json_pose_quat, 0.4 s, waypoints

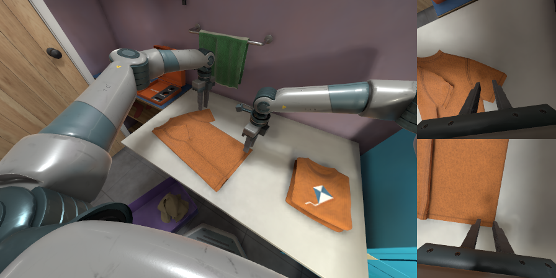R 563 -36 38, 0 0 -100, 91 -40 0, 35. L 758 262 61, -9 4 -100, 91 -40 -10, 34. Base. Head 18 50. Camera 130 24 572, 61 20 -77, 31 -95 0
{"right": {"position": [0.563, -0.036, 0.038], "rotation": [0.001, 0.838, 0.545, 0.001], "gripper": 0.035}, "left": {"position": [0.758, 0.262, 0.061], "rotation": [0.042, -0.837, -0.545, 0.027], "gripper": 0.034}, "base": [0.000, 0.000, 0.000], "head": [0.312, 0.874]}

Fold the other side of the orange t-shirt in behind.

{"right": {"position": [0.563, -0.036, 0.027], "rotation": [0.001, 0.840, 0.542, 0.000]}, "left": {"position": [0.789, 0.254, 0.036], "rotation": [0.005, -0.839, -0.544, 0.001]}}
